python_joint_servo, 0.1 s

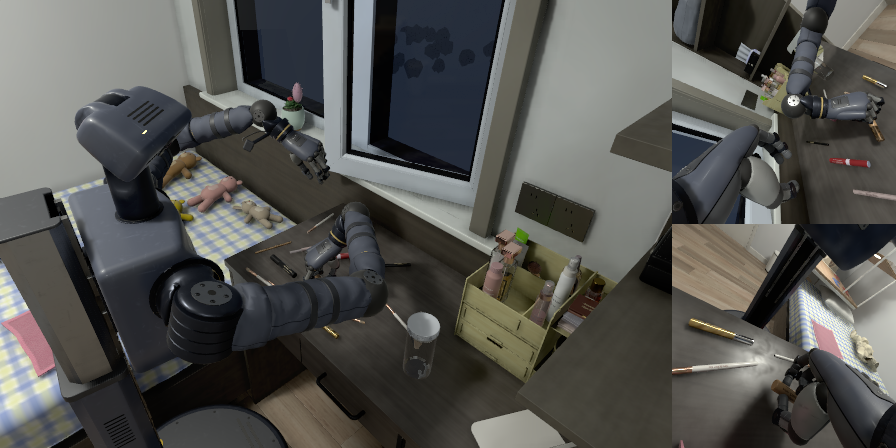R joints 70 4 -82 66 106 -97 -107, 448 45 30, 1 4 -100, -98 21 0, 3, tips 18 34 106, 19 58 108, 7 45 63, -10 43 56, -22 42 51. L joints 79 64 -63 109 101 -58 -38, 543 208 262, 38 -7 -92, -26 95 -18, 31, tips 15 -24 125, 24 -70 126, 6 -70 126, -10 -40 66, -21 -39 60. Torso joints 604. Base. Camera -37 -742 880, 46 68 -57, 83 -56 0
right.servo_j([1.228, 0.076, -1.433, 1.145, 1.841, -1.685, -1.866])
right.gripper.move(0.003)
right.move_thumb(0.018, 0.034, 0.106)
right.move_index(0.019, 0.058, 0.108)
right.move_middle(0.007, 0.045, 0.063)
right.move_ring(-0.010, 0.043, 0.056)
right.move_little(-0.022, 0.042, 0.051)
left.servo_j([1.387, 1.123, -1.105, 1.898, 1.760, -1.005, -0.656])
left.gripper.move(0.031)
left.move_thumb(0.015, -0.024, 0.125)
left.move_index(0.024, -0.070, 0.126)
left.move_middle(0.006, -0.070, 0.126)
left.move_ring(-0.010, -0.040, 0.066)
left.move_little(-0.021, -0.039, 0.060)
torso.move(0.604)
base.move(0.000, 0.000, 0.000)

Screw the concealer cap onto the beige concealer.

right.servo_j([1.206, 0.073, -1.446, 1.133, 1.822, -1.675, -1.866])
right.gripper.move(0.000)
right.move_thumb(0.018, 0.039, 0.104)
right.move_index(0.020, 0.051, 0.104)
right.move_ring(-0.010, 0.042, 0.056)
left.servo_j([1.412, 1.123, -1.141, 1.958, 1.556, -0.974, -0.232])
